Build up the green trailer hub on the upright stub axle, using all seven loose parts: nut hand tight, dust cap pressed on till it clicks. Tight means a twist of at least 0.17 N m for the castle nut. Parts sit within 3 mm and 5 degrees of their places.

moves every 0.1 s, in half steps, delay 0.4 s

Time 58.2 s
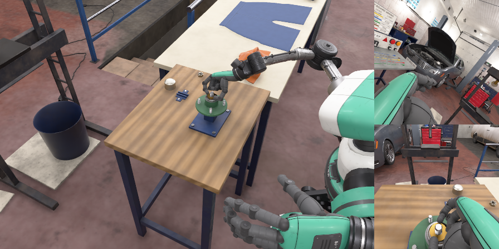C546 R516699477459583461431500573017t517524607i517567608m506545563r490543556l478542551e628676515 L523612316446525580584516552096t515512623i521394624m504394625r487393622l472396602e578687269

R504488504t500499500i500501500
R508480510501500499500t500498500i500502500
R516464530505500494500t500497500i500503500
R520454553509500490500t499494500i499507500m500499504r500498504l501498502
R514466580512502487500t499496499m500498507l500499502
R506488600513502485500m500498507r500498507l501498506
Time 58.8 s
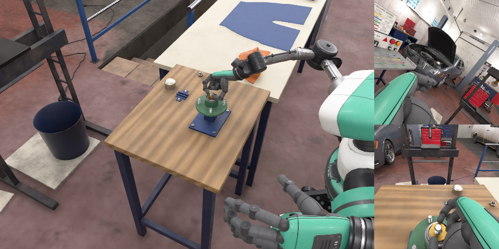C546 R516698478459583461431500573018t517524608i517567608m506545563r490543556l478542551e628676515 L523612316446525580584516552096t515512623i521394624m504394625r487393622l472396602e578687269

R500508608515502484500m500500506l500500504e496496499
R494518608515502484500m500500504r500500504l500499502e489494501
R490526604515502484500m500500503r500500502l500500502e482496500
R488534603515504484500r500500502e474498498
R487540601515504484500e472496499
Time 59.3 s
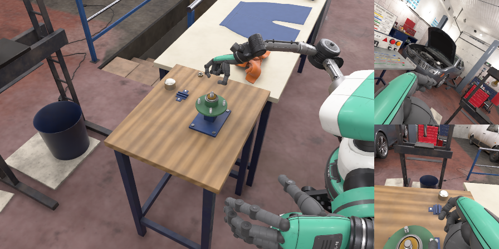C546 R519690495467589469432500573026t516518607i516575608m506543569r490541560l478540554e630674515 L523612316446525580584516552096t515512623i521394624m504394625r487393622l472396602e578687269

R485542600515502484500r500500501l501500501
R485546597516502482500
R484552596518504484500l500500501
R482558592516504485500
R483562584515502484500
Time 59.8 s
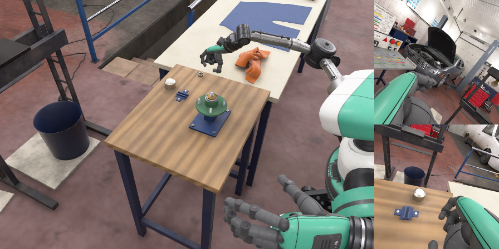C546 R516698523481596482433501575026t516518606i516575608m506543574r490541565l478540558e625673515 L523612316446525580584516552096t515512623i521394624m504394625r487393622l472396602e578687270

R486560563514502488500
R489552539511502491500
R494530519507502495500
R497510506
hold
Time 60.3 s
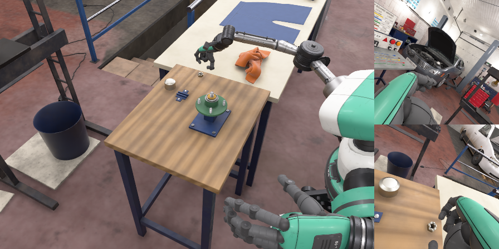C546 R512712548496600495435501576026t516518606i516575608m506543574r490541566l478540559e612674511 L523612316446525580584516552096t515512623i521394624m504394625r487393622l472396602e578687269

hold
R495522506501496499500t500503500i500497500e496500496
R492542512501492499500t500502500i501497499
R493550510t500509498i501491497m500500498r500500498l501500499
R496546507500496503500t500503500i500498500m500500501r500500501l501499500
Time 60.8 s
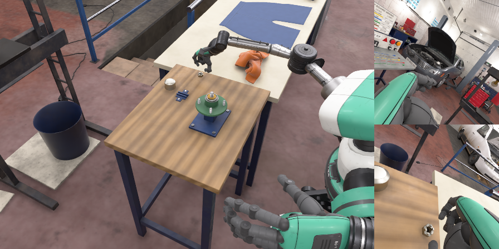C546 R510720554500600500436500576026t516518606i516575608m506543574r490541566l478540559e608676510 L523612316446525580584516552096t515512623i521394624m504394625r487393622l472396602e578687269

R499528504t501505499i501494499m500500499r500500499l500500499
Rt500498501i499503501m500500501r500500501l500500501
R500498500500500500500l500500501
hold
Rt500499500
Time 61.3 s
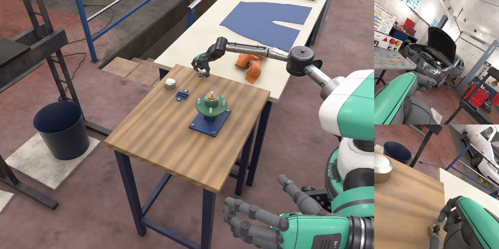C546 R509729556500600500432500574016t516524605i517568606m506543573r490541565l479539559e606679509 L523612316446525580584516552096t515512623i521394624m504394625r487393622l472396602e578687270

Rt501502500i501497500
Rt501505500i501495500
hold
Ri500495500
Ri500495500
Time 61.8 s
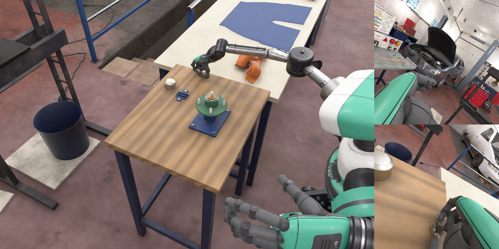C546 R509730556500600500432500573019t516523606i517571607m506543574r490540566l479539560e606680509 L523612316446525580584516552096t515512623i521394624m504394625r487393622l472396602e578687270

Rt500502500i500495500
Rt500499500i500499500
Rt500502498i500497498m500500499r500500498l500500499
Rt500506497i501495497m500500497r500500497l501500497
Ri501494497r500500497
